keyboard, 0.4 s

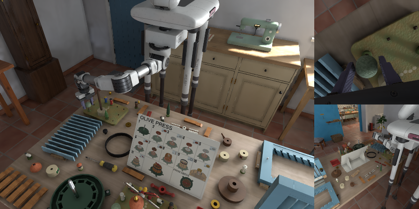R -451 900 1052, -1 100 0, 66 1 75, 50. Base. Camera 972, 1 64 77, 100 -2 0

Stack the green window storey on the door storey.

> x3
